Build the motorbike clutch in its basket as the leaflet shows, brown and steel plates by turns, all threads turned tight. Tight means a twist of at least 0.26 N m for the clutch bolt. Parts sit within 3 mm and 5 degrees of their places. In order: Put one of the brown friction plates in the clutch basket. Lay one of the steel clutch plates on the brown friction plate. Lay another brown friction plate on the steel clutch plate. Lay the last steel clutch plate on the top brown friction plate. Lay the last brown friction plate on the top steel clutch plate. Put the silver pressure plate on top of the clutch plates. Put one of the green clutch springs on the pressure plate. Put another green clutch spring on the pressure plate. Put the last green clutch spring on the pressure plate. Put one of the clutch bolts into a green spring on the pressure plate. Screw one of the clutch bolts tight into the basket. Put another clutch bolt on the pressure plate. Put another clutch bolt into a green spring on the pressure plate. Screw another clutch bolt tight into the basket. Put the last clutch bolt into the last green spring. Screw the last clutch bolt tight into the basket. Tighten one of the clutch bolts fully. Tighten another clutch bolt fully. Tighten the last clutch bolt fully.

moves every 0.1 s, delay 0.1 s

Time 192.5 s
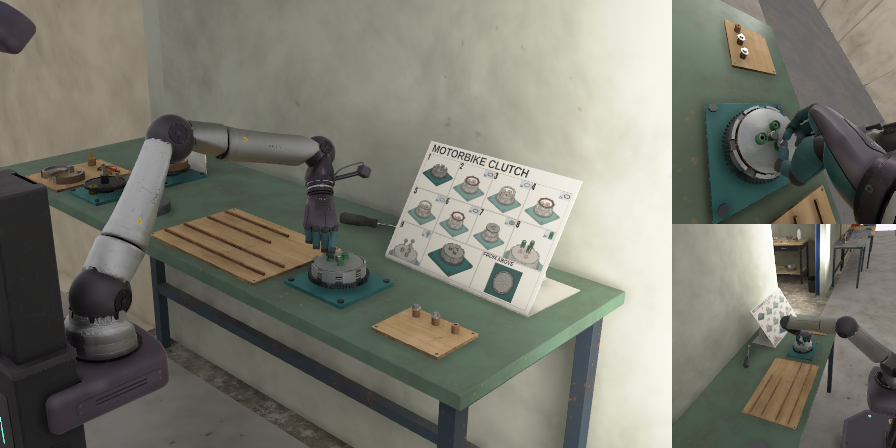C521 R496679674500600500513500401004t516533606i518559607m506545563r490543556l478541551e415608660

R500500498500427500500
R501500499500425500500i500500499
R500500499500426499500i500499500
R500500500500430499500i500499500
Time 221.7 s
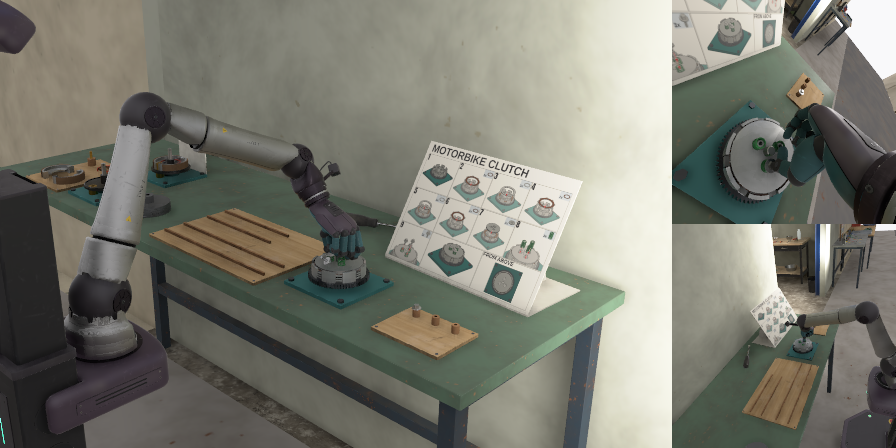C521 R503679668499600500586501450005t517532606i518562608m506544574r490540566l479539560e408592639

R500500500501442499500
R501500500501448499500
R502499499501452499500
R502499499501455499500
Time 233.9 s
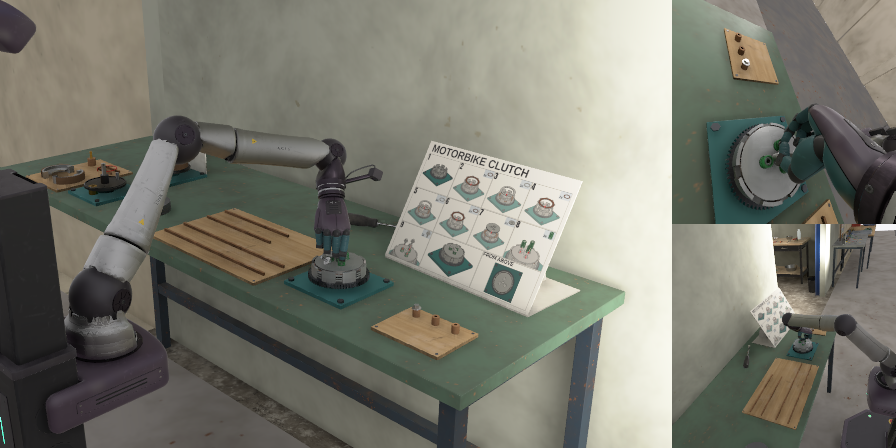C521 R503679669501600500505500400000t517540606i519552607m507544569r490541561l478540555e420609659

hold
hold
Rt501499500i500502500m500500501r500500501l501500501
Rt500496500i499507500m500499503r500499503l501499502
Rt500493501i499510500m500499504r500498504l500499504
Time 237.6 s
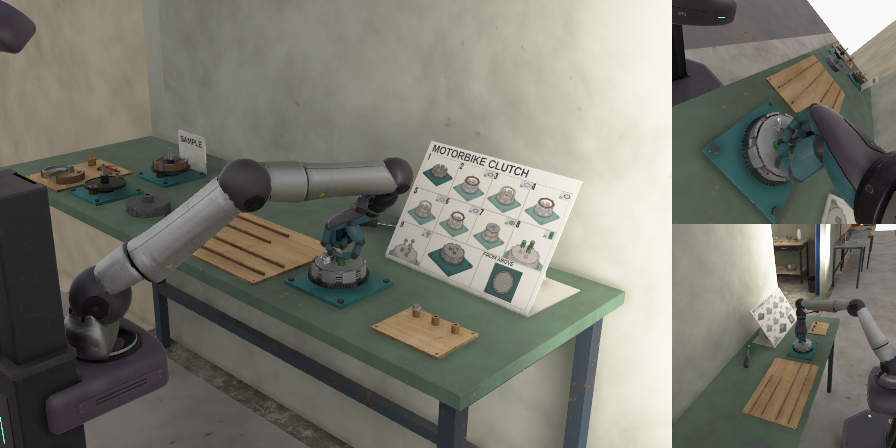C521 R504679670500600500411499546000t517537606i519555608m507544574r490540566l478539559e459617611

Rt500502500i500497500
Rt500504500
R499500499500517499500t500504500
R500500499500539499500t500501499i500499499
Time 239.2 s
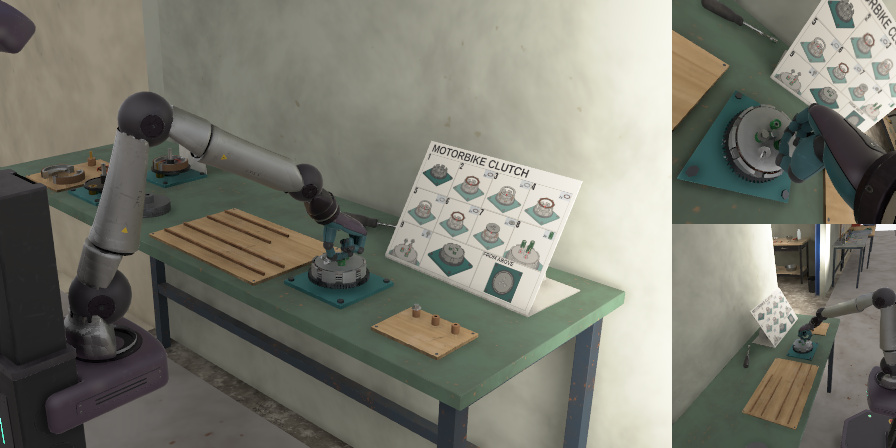C521 R504680668499600500583501556000t518540606i519551607m507544569r490541561l479540555e415587612

R499499500500545499500
R499500500500549499500
R499499499499553499500
R499499500499559499500
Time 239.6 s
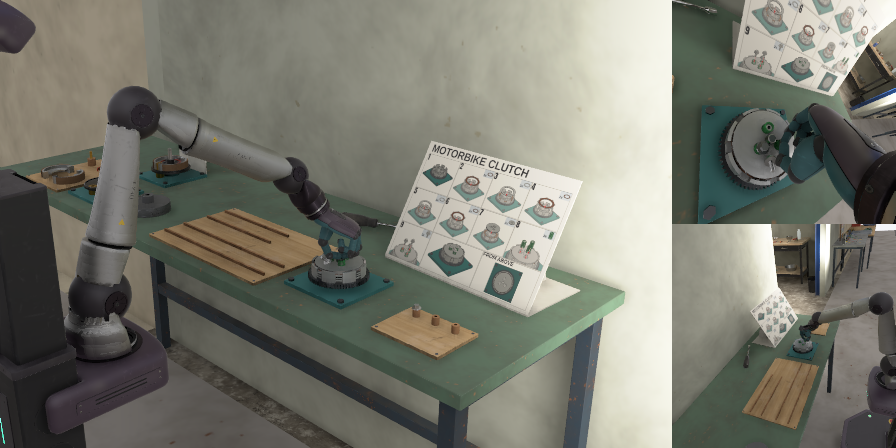C521 R503680668498600501600501508000t517540606i519551607m507544569r490541561l479540555e408587624

R499499500499566499500
R499500500499571499500
R498501501498575499500
R497501502499575500500
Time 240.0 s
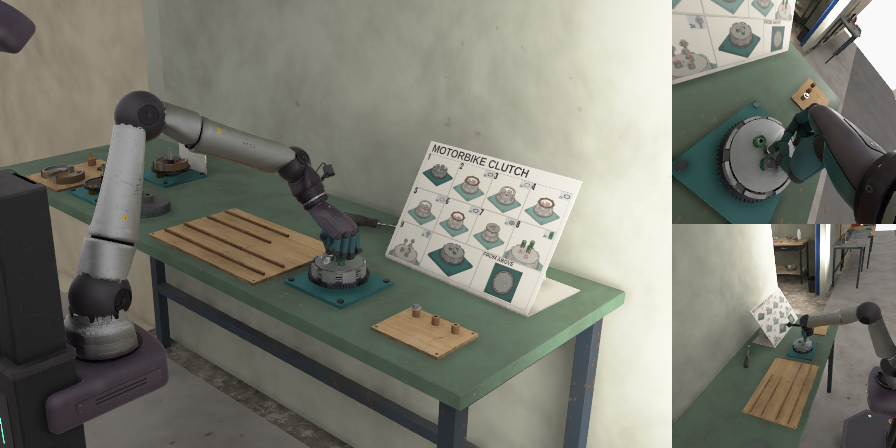C521 R503679668500600501580501440000t517540606i519551607m507544569r490541561l479540555e406593641

R497502502499576501500
R497503502500563501500
R498503501499541502500
hold
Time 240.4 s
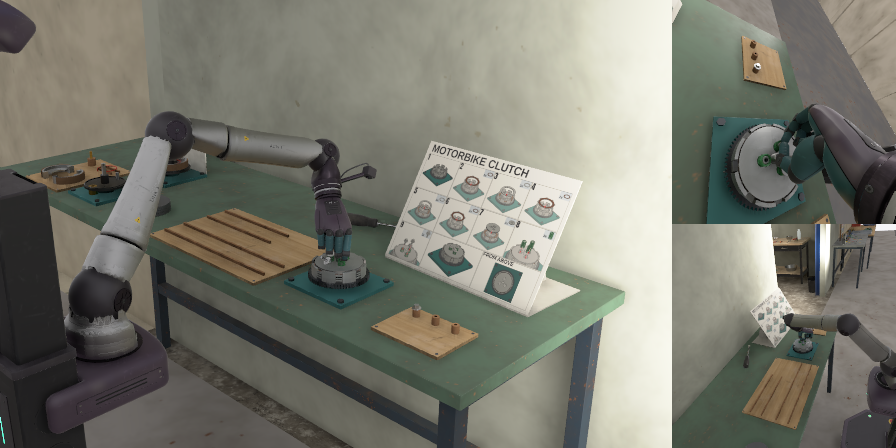C521 R503679668502600500514500401000t517540606i519551607m507544569r490541561l479540555e416607658

hold
hold
hold
hold
Rt500499500i500502500m500500501r500500501l500500501
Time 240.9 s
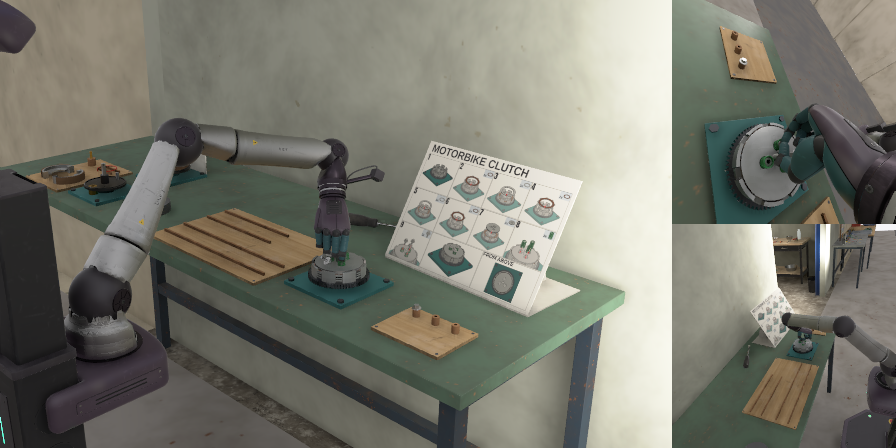C521 R503679669500600499504499400000t517540606i519551607m507544569r490541561l479540555e420611660

Rt500496500i499507501m499500502r500500502l500500502
Rt500493501i499510501r500499505
Rm500500502l500500502
Rm500500502r500500502l500500502
R500501499500496500500t500499500m500500502r500500501
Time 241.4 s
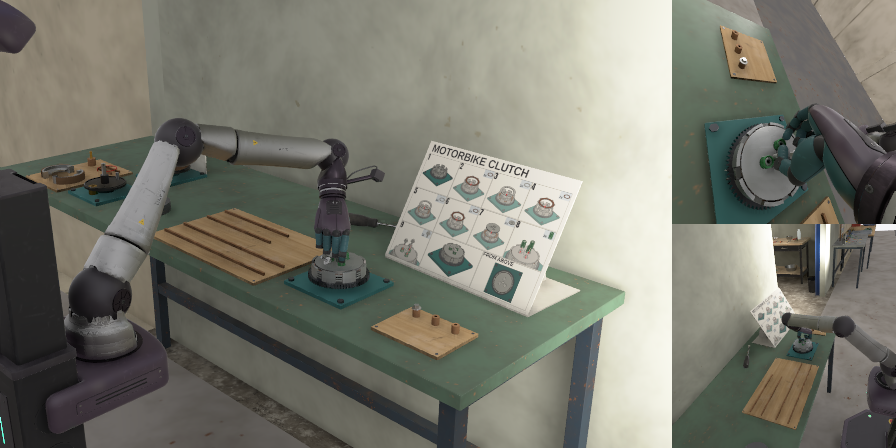C521 R503679669500600500504500400003t517534606i518560608m506544571r490540565l478540557e420611660

R500500499501477500500m500500502
R500499498501454500500m500500502e470466475
R500498498501436500500l501499501
R500499498500428499500
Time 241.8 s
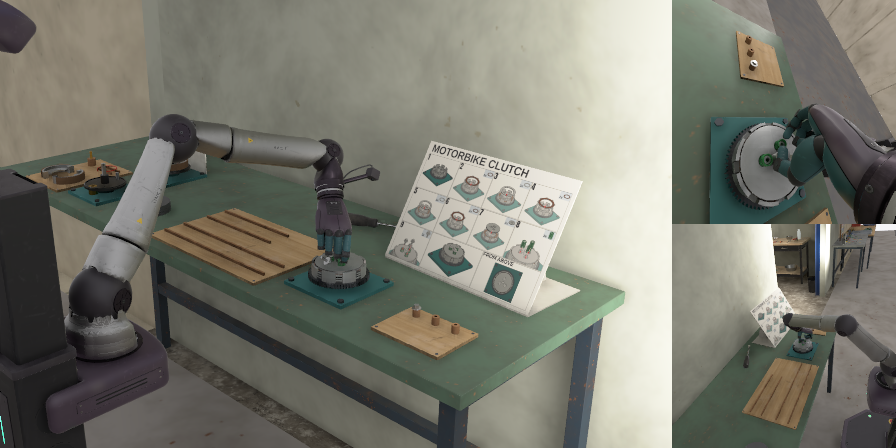C521 R503679669500600500523500403005t517533606i518562608m506544573r490540566l478540558e416607658

R500500499500425499500
R500501499500425499500
R500501499500430499500
R500500499500436499500
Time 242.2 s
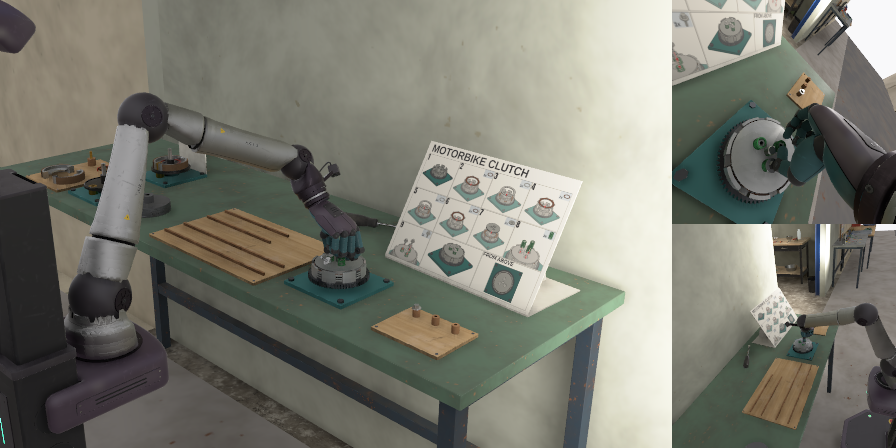C521 R503679668499600500586501450005t517533606i518562608m506544574r490540566l479539559e406593641

R500500500500442499500
R501500500501448499500
R502500499501452499500
R502500499501456499500t500504500i500496500
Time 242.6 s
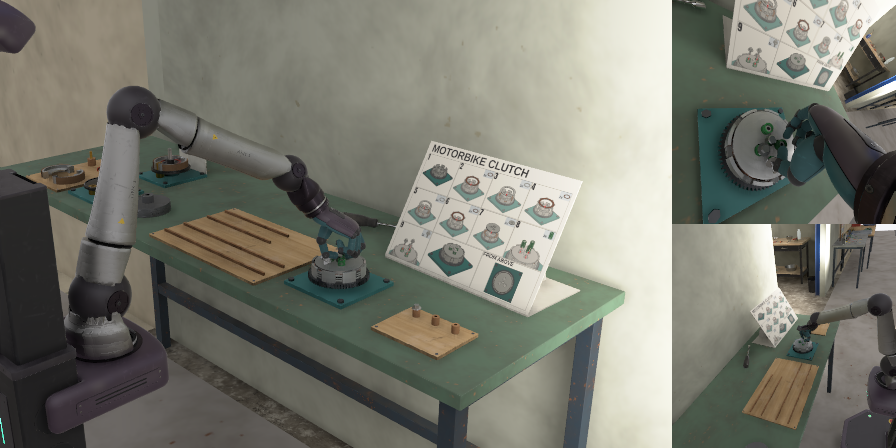C521 R503680668498600499599502515005t517533606i518562608m506544574r490540566l479539559e407587625

R502499499501468498500
Rt500504500i500496500
R501500500501493499500i500495500
Ri501495500
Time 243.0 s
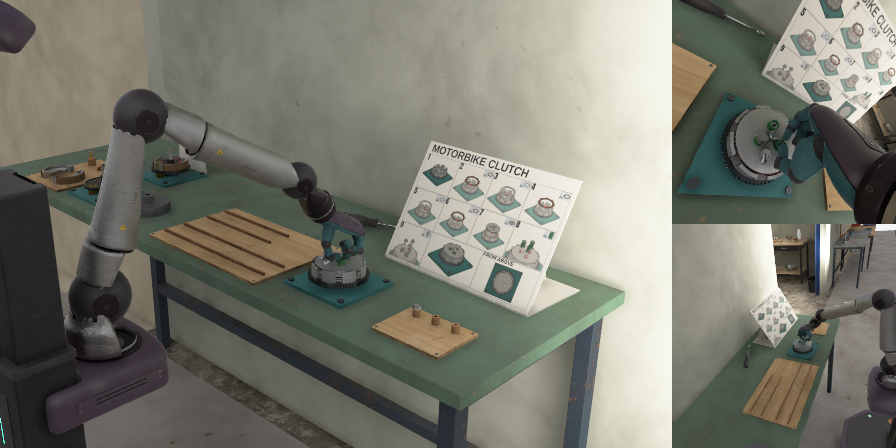C521 R504679668500600500585500552000t517536606i518558608m506544574r490540566l479539559e413587615

R500501499t500501500i501495500
Rt500502500i501496499
Rt500503500i500498499
R499501500500501500500t500504500
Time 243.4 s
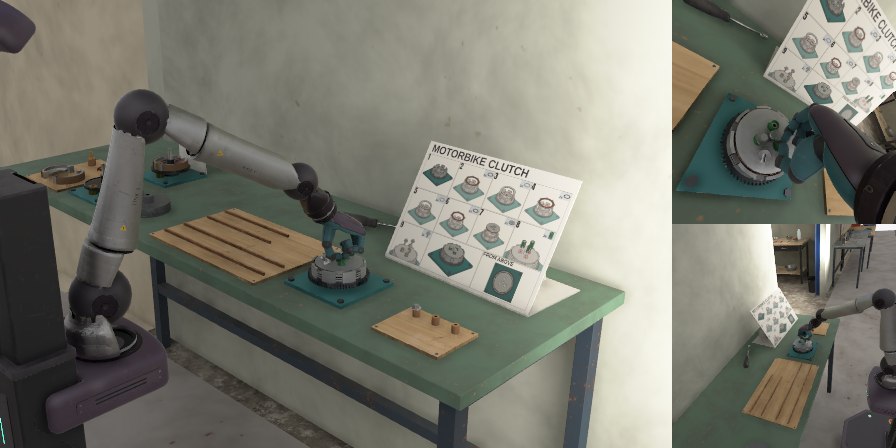C521 R504679668500600500584500553000t517538606i519553608m506544574r490540566l479539559e413587615

R499501500500512500500t500504500
R499501499500526500500t500501499i500498499
R498501499500538500500t500501498m500500498r500500498l500500498
R498501499500545500500i501497498m500500497r500500497
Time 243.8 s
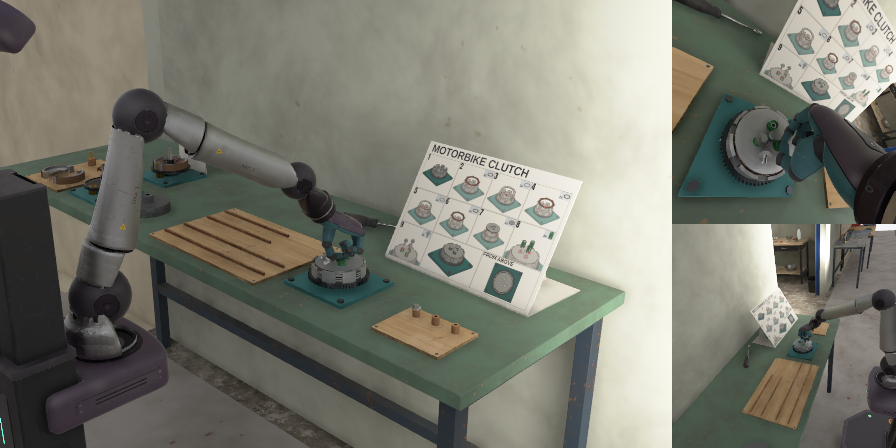C521 R504680668500600500590500544000t517541607i519553608m506544574r490540566l479539559e411586617

R499500499500549500500m500500497l500500497
R500500499500554499500i500498499m500500497r500500497l500501498
R500500500499557499500m500500497l500501498
R499500500499547498500r499501498
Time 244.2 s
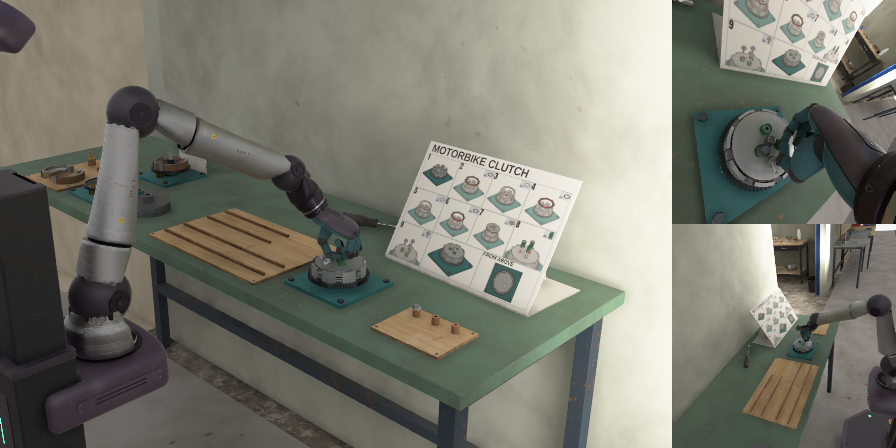C521 R503680668499600501600501494000t517540606i519552607m506544571r491540563l479539556e406588630

R499500500499530499500
hold
Rr500501499
hold
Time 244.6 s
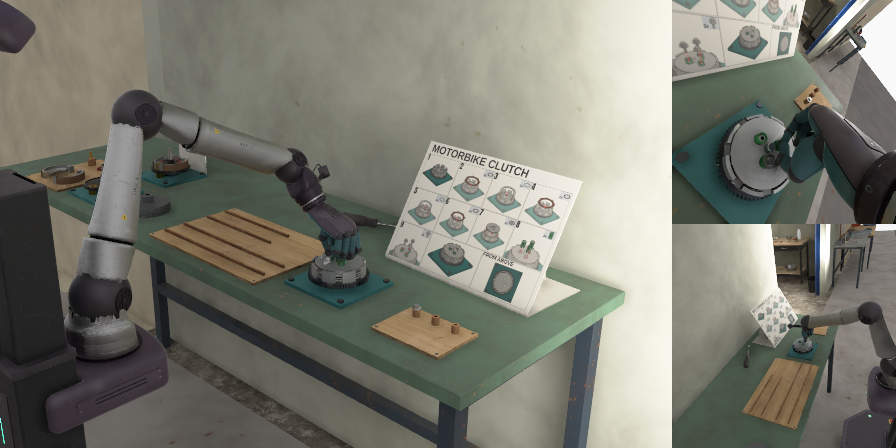C521 R503679668500600500589500454000t517540606i519552607m506544569r490541561l478540555e405592641

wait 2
Rt501499500i500502500m500500502r500500502l501500501
Rt500495501i499507501m500499503l501499503
Rt500493502i499509501m500499504
Rt500494500m500499503r500500502l500499503
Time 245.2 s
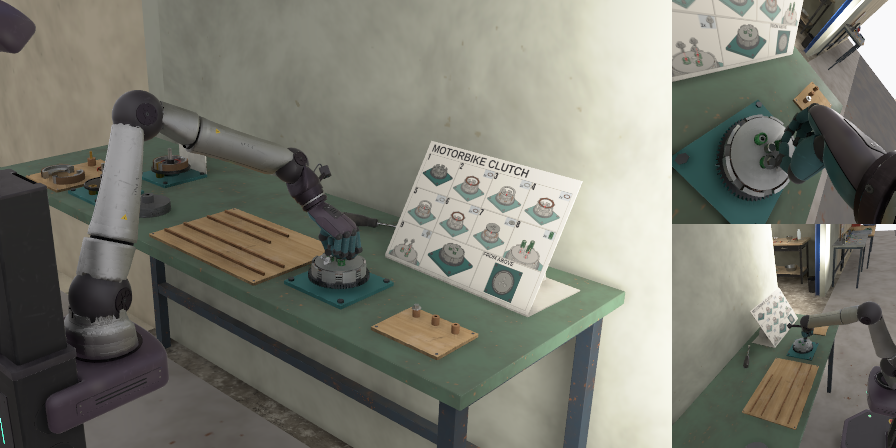C521 R503680668500600500589500454000t518539606i519554607m506543570r490541562l479540556e405592641

Rt500497500m500500502r500500502
Rm500501502r500500502
hold
R500500499500493500500r500499501
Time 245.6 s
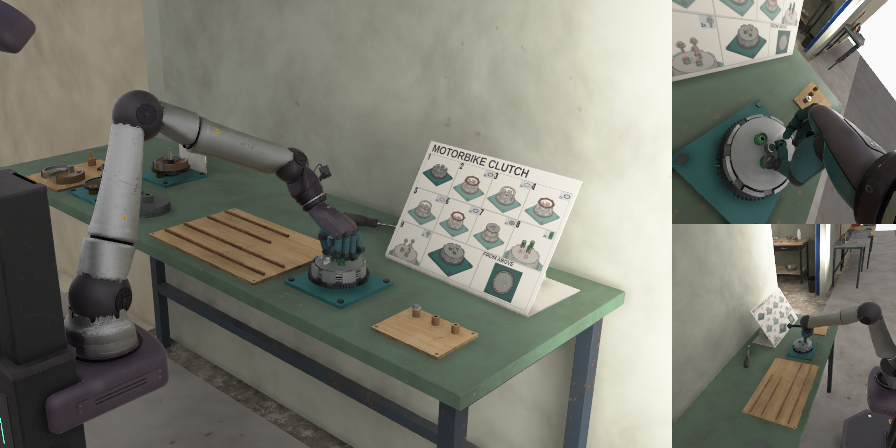C521 R503680668500600500589500454004t517533607i518561608m507543574r490541565l479539559e405592641

R501499499500474500500r500499501
R501499499500455500500
R501499499501446500500
R501499500501446500500
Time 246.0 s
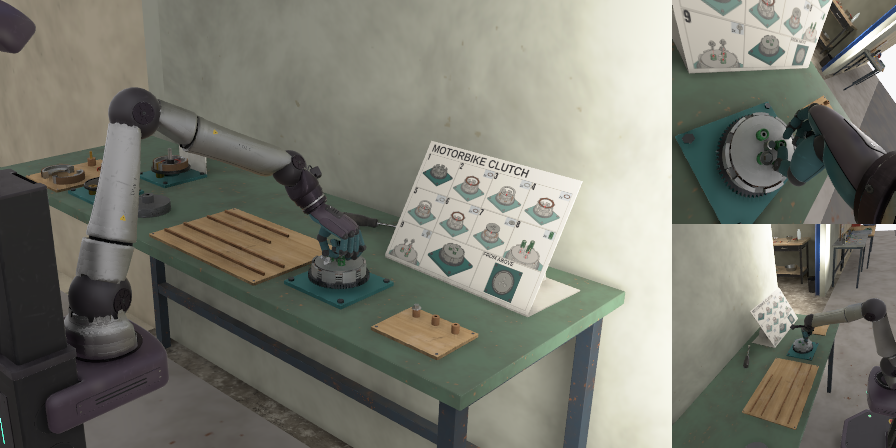C521 R503680668499600500598501482004t517533607i518561608m507544574r490540566l479539559e405590636

R501499500501450499500
R502499499501453499500
R502499499501455499500
R502499499501455499500
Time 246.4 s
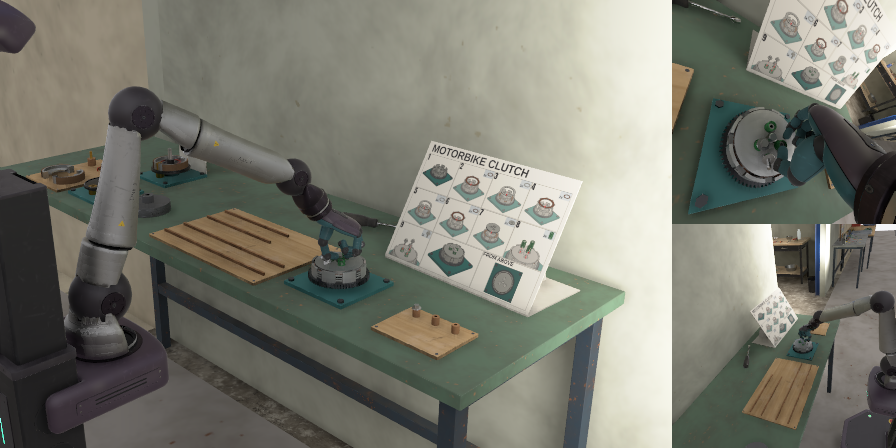C521 R503680668499600499593501537004t517533607i518561608m507544574r490540566l479539559e409587621

R501499500501453499500
R501499501501450499500
R501499502502446500500
R501499502502440500500
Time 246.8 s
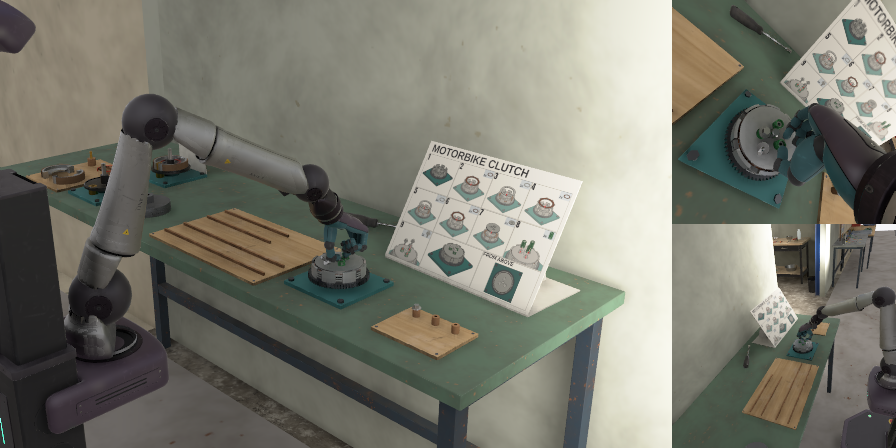C521 R504679668500600498562501578004t517533607i518561608m507544574r490540566l479539559e418588610

R501499502502434501500
R500500502502431501500
R500500501501429501500
R499501500501429501500
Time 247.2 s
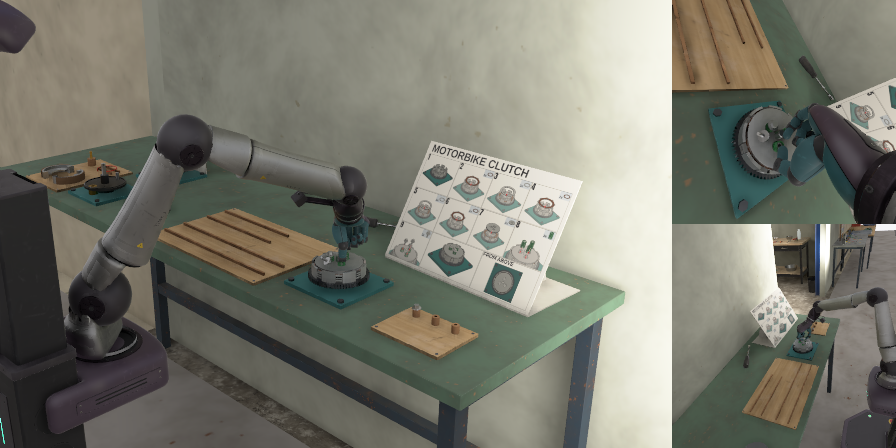C521 R504679669500600499495501600004t517533607i518561608m507544574r490540566l479539559e434595603

R499501500500429501500
R498503500500430501500
R498503500500440501500t500505500i500495500
R498504499499460501500
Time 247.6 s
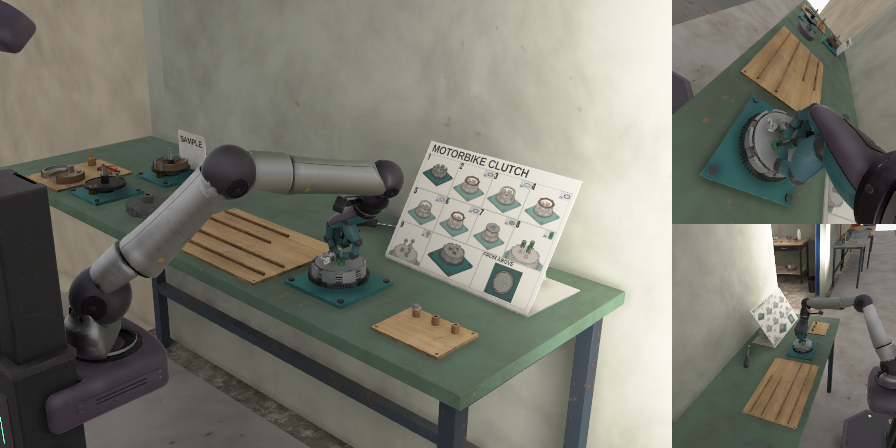C521 R504678670501600501426500567004t517533607i518561608m507544574r490540566l479539559e452609606

R499505498499480501500
Ri500495500
Ri500495500
Rt500501500
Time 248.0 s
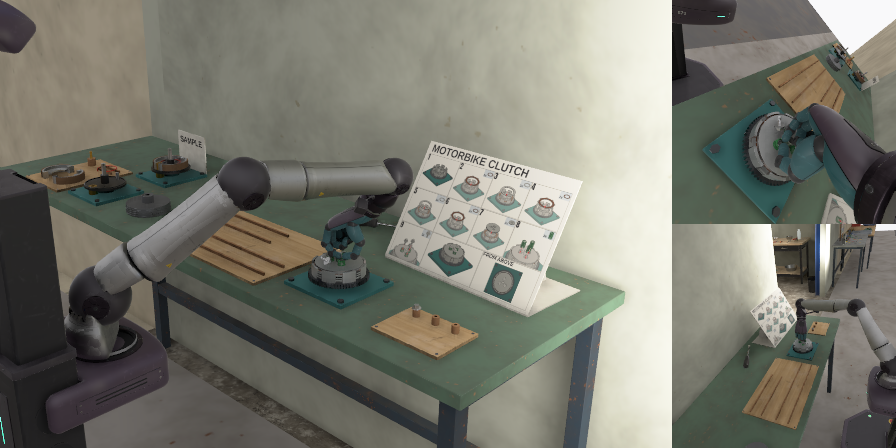C521 R504679670500600500411500546000t517538607i519555608m507544574r490540566l479539559e458617611

Rt500503500
Rt500504500
R499501499500509500500t500500499i500499499
R500501499500529500500t501502498i501496498m500500499
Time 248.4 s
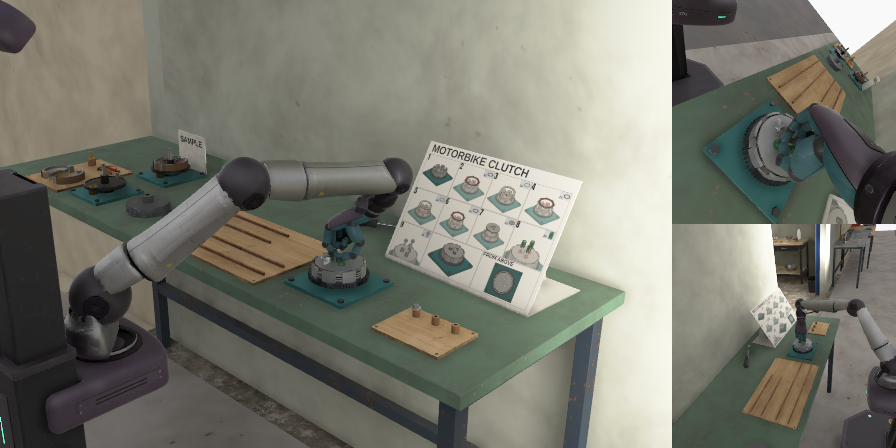C521 R504679670500600500411500546000t517540607i519552609m507544574r490540566l479539559e458617611

R500501499500548500500m500500497r500500498l500501498
R500501499500561500500r500500497l501500497
R500501498500565500500t500502499m500500497r500500497l501500497
R500501498500567500500i500498499m500500497r500500497l500501498
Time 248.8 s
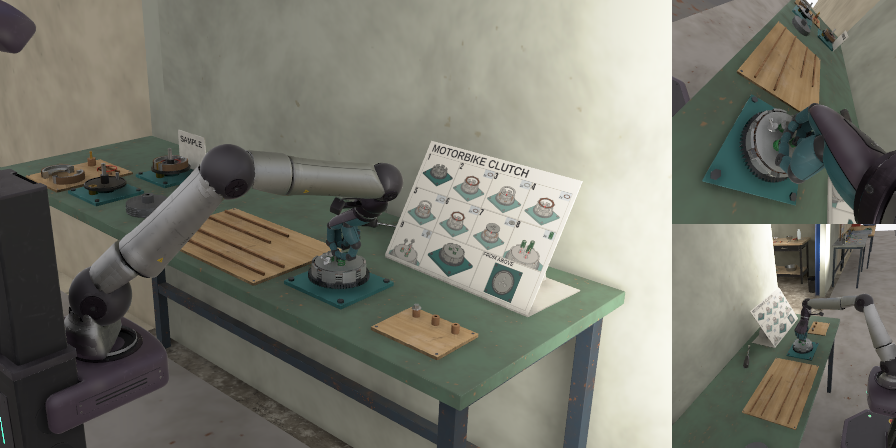C521 R504680670500600499444500583000t518540606i520551608m507544572r490540563l479539557e452609605

R500502497500568499500t500503498i500497498r500501498
R500502497501568499500t501507496i501494496m500500498r500501498l500501499
R500502496501566499500t501510495i502492495m500500497r500501498l500501498
R500502497501563499500m500500497r500500497
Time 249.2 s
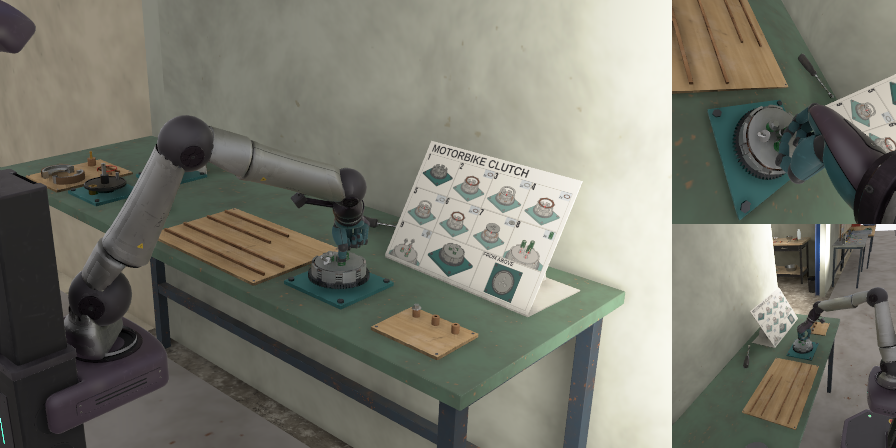C521 R504680669499600499516501599000t518540606i519550607m507544569r490541561l479540555e435595602

R500502498500556499500m500500497r500500497l500501498
R500502499500539499500m500500497r500501497l500501498
R500502499l500501498
Rm500501498l500500498
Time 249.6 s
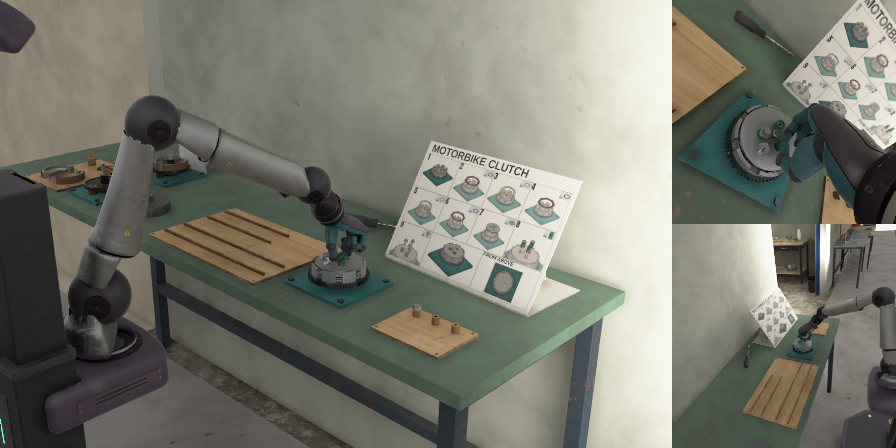C521 R504680669500600500568500574000t517540606i519550607m507544565r490542557l478542553e419588609

Rr499501499
Rm500501499
hold
R499503500t502511494i502490494
R499507500t502512493i502489493m500500499r500501499l500501499
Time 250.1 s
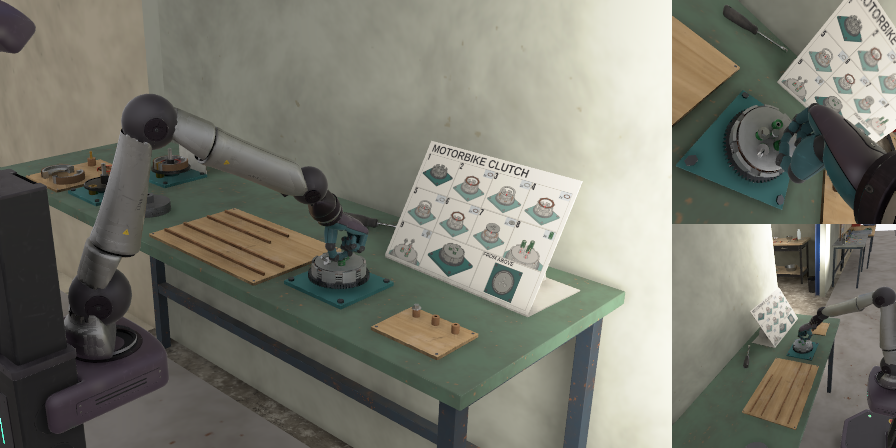C521 R504680668500600500571500571000t517540606i519550607m507545563r490543556l478542551e418588610

R499510500500502500500t501506496i501494496m500501497r500501498l500501498
R499511500499514501500t501507496i501493496m500501498l500501499
R498511499499527501500t502514492i502488492m500500501r500500501l501500501
R497510500499537501500t502517490i502485490r500500501
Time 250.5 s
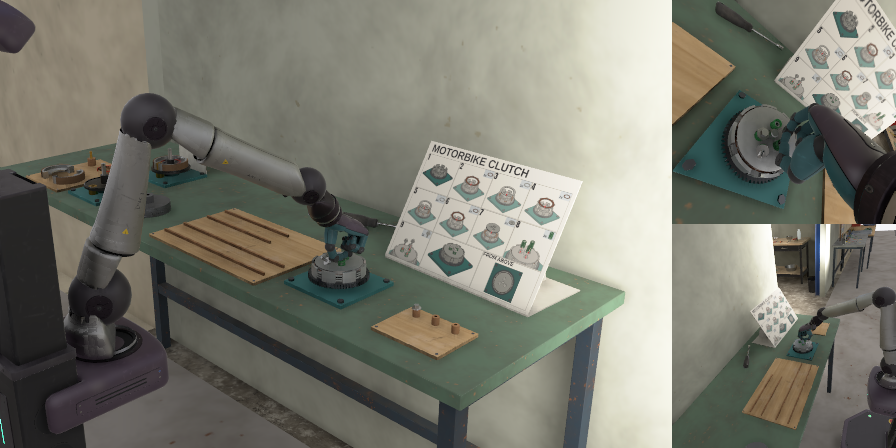C521 R504680668500600501576499565000t518540605i521550606m507546561r490543555l477543550e417587611

R497510500499540501500i502486491
R498510499499543501500
R498510499498545501500
R498510498498547501500
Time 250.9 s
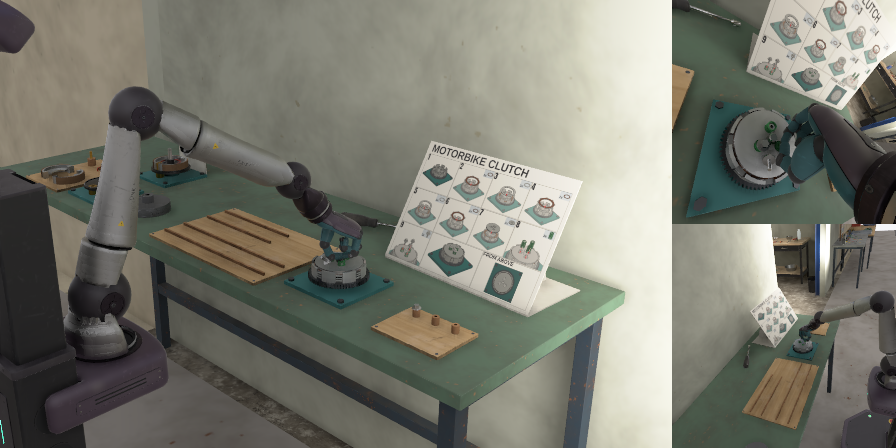C521 R504680669500600502597500526000t517540605i520550606m507545563r490543556l478542551e409587622

R498510498497548500500
R498509498497540500500
R498509498497525500500
R499507497
